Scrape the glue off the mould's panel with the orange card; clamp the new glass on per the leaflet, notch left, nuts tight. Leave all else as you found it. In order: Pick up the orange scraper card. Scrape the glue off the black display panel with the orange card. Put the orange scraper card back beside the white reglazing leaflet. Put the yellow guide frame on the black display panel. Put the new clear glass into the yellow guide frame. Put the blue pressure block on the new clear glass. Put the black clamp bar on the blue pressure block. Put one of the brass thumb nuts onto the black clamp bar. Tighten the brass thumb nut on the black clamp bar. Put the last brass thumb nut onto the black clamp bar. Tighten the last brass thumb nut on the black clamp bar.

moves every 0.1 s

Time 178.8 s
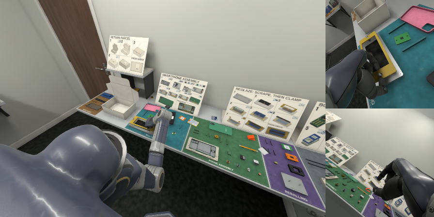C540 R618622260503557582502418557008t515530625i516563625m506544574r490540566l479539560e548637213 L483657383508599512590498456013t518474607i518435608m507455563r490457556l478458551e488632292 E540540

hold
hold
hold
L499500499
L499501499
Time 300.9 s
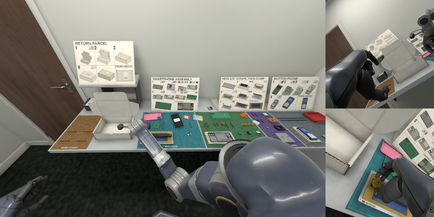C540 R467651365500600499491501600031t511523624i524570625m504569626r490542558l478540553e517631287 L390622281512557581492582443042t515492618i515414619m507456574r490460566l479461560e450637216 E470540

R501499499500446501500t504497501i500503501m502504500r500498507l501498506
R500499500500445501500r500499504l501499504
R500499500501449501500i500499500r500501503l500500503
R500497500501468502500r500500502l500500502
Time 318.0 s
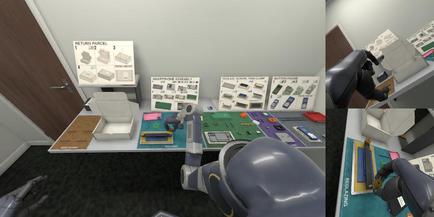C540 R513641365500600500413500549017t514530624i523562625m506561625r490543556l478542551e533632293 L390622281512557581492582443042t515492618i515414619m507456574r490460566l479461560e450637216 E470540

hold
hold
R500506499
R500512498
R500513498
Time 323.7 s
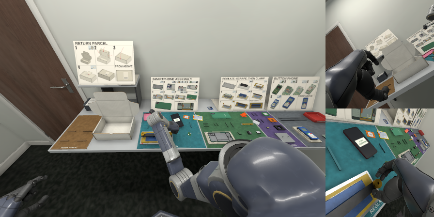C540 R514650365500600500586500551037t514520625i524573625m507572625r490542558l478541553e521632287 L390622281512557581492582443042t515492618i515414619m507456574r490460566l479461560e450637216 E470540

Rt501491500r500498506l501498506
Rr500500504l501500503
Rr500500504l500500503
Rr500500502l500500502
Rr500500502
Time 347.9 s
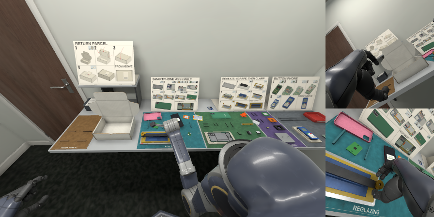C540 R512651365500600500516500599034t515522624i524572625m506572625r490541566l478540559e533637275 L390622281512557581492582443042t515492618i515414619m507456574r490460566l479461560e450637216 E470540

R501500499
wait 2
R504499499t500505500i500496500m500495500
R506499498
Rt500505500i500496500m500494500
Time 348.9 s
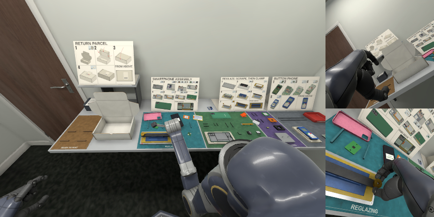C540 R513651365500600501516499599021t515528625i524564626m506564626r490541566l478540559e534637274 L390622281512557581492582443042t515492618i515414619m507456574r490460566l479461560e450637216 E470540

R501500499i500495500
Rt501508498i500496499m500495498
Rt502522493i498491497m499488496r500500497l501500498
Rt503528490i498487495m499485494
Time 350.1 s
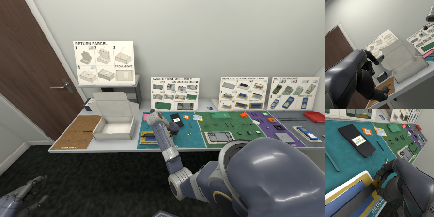C540 R514651365500600500593500536010t505534622i524561625m505557623r490541558l479541553e520632288 L390622281512557581492582443042t515492618i515414619m507456574r490460566l479461560e450637216 E470540

R500498500500532500500t518533484i496481492m500486493r499501498l500501498
Ri497481492m500489495
Rt513530486i497480492m500490495r499501499l500501499
hold
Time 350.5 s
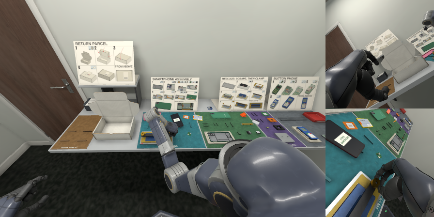C540 R514651364501600500598499517001t505540621i525560625m506551622r490542556l478542551e516629293 L390622282512557581492582443042t515492618i515414619m507456574r490460566l479461560e449637217 E470540

Rt513528488i496481493m499491496
Rt512517494i497488496m499498499r500500502l500499501
Rt509496501i498502499m501512502r500499503l501499503
Rt509481504i500512500m501518503r501498508l501498507
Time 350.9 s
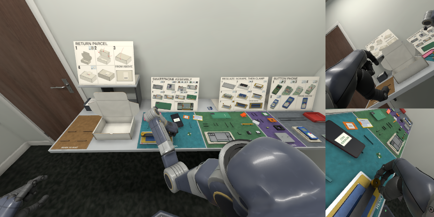C540 R514651364501600500598499517008t505538621i524563625m505558623r490542559l478541553e516628293 L390622282512557581492582443042t515492618i515414619m507456574r490460566l479461560e449637217 E470540

Rt510478504i500513500m501518503r500499505l501498506
R499499503t510481502i500511500m501515501
Rt505493500i499504500m501507500r500500502l500500502
Rt501500500l500500502
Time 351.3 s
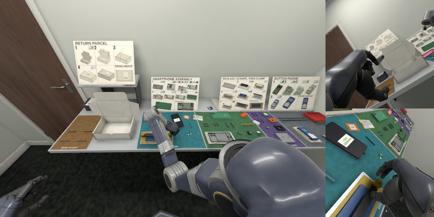C540 R513651365500600500598500518043t516517624i524575625m507575625r490541564l478539559e515628292 L390622281512557581492582443042t515492618i515414619m507456574r490460566l479461560e450637216 E470540

R501499498500500500500i500499500r500500502
Rm500499500
Rr500500501
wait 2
R501499500
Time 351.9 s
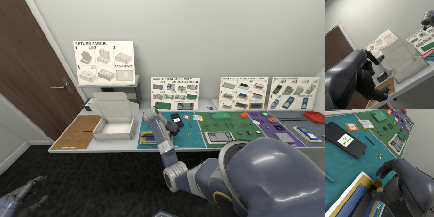C540 R513651365500600500598500518040t515519625i524574625m507574625r490541566l478539560e515628293 L390622281512557581492582443042t515492618i515414619m507456574r490460566l479461560e450637216 E470540

R501496500
R501489499e492497501
R501482499e488495501
R500477499e483492502
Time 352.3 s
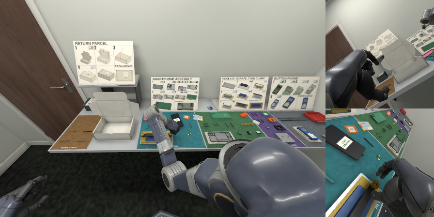C540 R514646365500600500598500518040t515519625i524574625m507574625r490541566l478539560e513627293 L390622281512557581492582443042t515492618i515414619m507456574r490460566l479461560e450637216 E470540

R500474499e478489501
R501476499e479489501
R501481499e484491501
R501490499
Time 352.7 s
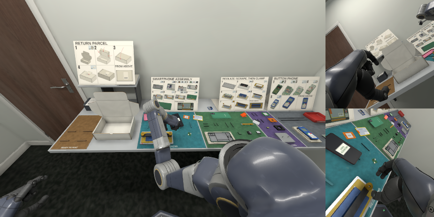C540 R514636365500600500598500518040t515519625i524574625m507574625r490541566l478539560e505623293 L390622281512557581492582443042t515492618i515414619m507456574r490460566l479461560e450637216 E470540

hold
hold
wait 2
R500499500
R500499501
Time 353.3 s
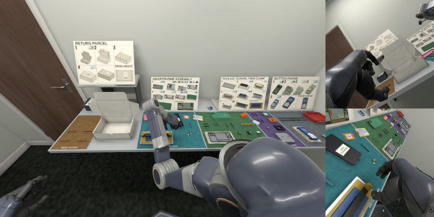C540 R513636365500600500598500518040t515519625i524574625m507574625r490541566l478539560e504622293 L390622281512557581492582443042t515492618i515414619m507456574r490460566l479461560e450637216 E470540

hold
hold
hold
R509489496500495499500e496499496
R517477494501490499500e493499492
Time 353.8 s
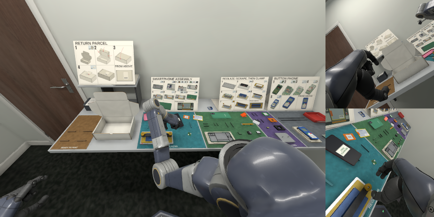C540 R515634365501600500598499521040t515519625i524574625m507574625r490541566l478539560e503622293 L390622281512557581492582443042t515492618i515414619m507456574r490460566l479461560e450637216 E470540

R522471492502486498500e493499490
R524470493502483497500e493499490
R523472494503482496500e492499491
R521475495503482496500e496501493
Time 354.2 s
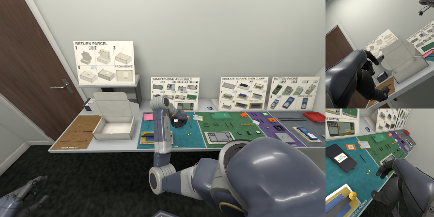C540 R524621362504600504590495544040t515519625i524574625m507574625r490541566l478539560e500622289 L390622281512557581492582443042t515492618i515414619m507456574r490460566l479461560e450637216 E470540

R520477496503483496500
R518479498504483496500
R517482498505482497500
R515484498505482497500
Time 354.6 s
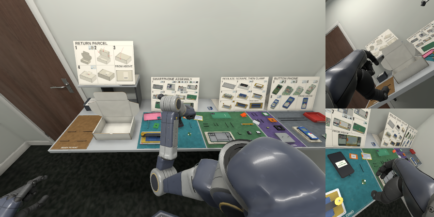C540 R532612362507599511574487566040t515519625i524574625m507574625r490541566l478539560e502624288 L390622281512557581492582443042t515492618i515414619m507456574r490460566l479461560e450637216 E470540

R514486499505483497500
R512488499506483497500
R511490499506483498500
R510491499506483498500
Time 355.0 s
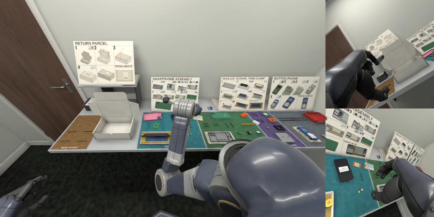C540 R537607362507597521554478581040t515519625i524574625m507574625r490541566l478539560e507626288 L390622281512557581492582443042t515492618i515414619m507456574r490460566l479461560e450637216 E470540

R509492499507483498500
R507494499507483499500
R506496499507483499500
R505498498508483499500
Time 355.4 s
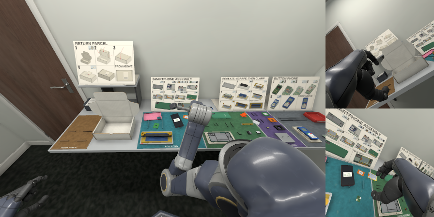C540 R540604362503595532531468590040t515519625i524574625m507574625r490541566l478539560e512629287 L390622281512557581492582443042t515492618i515414619m507456574r490460566l479461560e450637216 E470540

R503499498508483500500
R502499497507483500500
R501500497508483501500
R499502497508483501500
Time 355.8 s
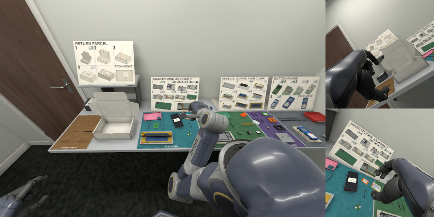C540 R540604362493590543507458590040t515519625i524574625m507574625r490541566l478539560e520633283 L390622281512557581492582443042t515492618i515414619m507456574r490460566l479461560e449637216 E470540

R498502496508483501500
R497503495508483501500
R495505494508483502500
R494505494508483502500
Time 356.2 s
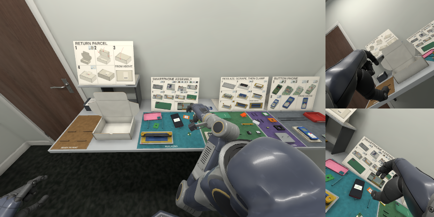C540 R538605360481585550485447584040t515519625i524574625m507574625r490541566l478539560e528636275 L390622281512557581492582443042t515492618i515414619m507456574r490460566l479461560e449637217 E470540

R493505494508483502500
R492507493508483503500
R491507492508484503500
R490507491508483503500
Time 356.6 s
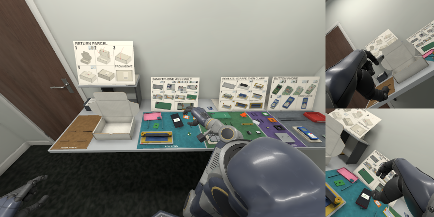C540 R534608358465578553467437571040t515519625i524574625m507574625r490541566l478539560e534637267 L390622281512557581492582443042t515492618i515414619m507456574r490460566l479461560e449637217 E470540

R488508491508483504500
R486510492507483504500
R485511492507483504500
R484511492507483504500
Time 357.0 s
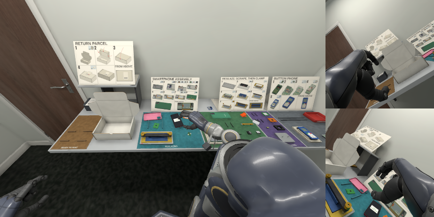C540 R528612354448569550455428553040t515519625i524574625m507574625r490541566l478539560e537637262 L390622281512557581492582443042t515492618i515414619m507456574r490460566l479461560e449637217 E470540

R482512493506483504500
R480513494505482504500
R478515495505482504500
R478515497505483504500
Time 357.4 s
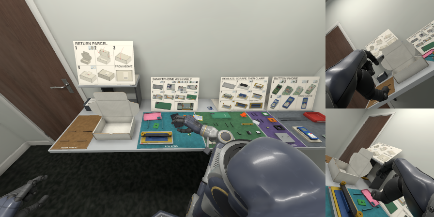C540 R518618352432562540448421533040t515519625i524574625m507574625r490541566l478539560e535637265 L390622281512557581492582443042t515492618i515414619m507456574r490460566l479461560e449637217 E470540

R481513498503486503500
R486510499502490503500
R493506499
R498501499
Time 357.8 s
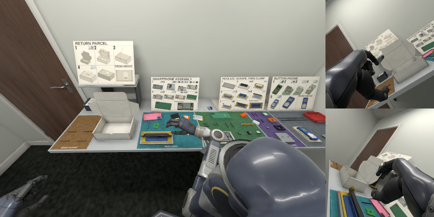C540 R512622351424557531447418522040t515519625i524574625m507574625r490541566l478539560e533637269 L390622281512557581492582443042t515492618i515414619m507456574r490460566l479461560e449637216 E470540

hold
hold
hold
hold
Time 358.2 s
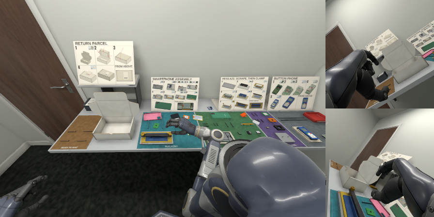C540 R511622351424557531447418522040t515519625i524574625m507574625r490541566l478539560e532637269 L390622281512557581492582443042t515492618i515414619m507456574r490460566l479461560e449637217 E470540

hold
hold
hold
hold
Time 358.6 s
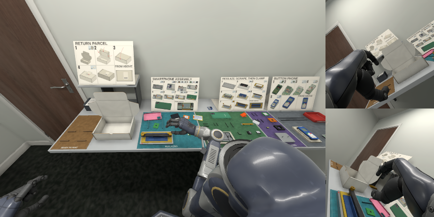C540 R511622351424557531447418522040t515519625i524574625m507574625r490541566l478539560e532637269 L390622281512557581492582443042t515492618i515414619m507456574r490460566l479461560e449637217 E470540

hold
hold
hold
hold
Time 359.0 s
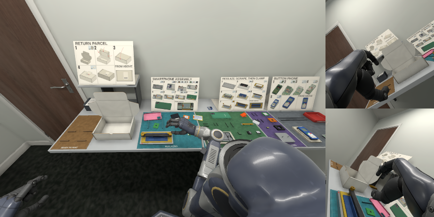C540 R511622351424557531447418522040t515519625i524574625m507574625r490541566l478539560e532637269 L390622281512557581492582443042t515492618i515414619m507456574r490460566l479461560e449637217 E470540

done
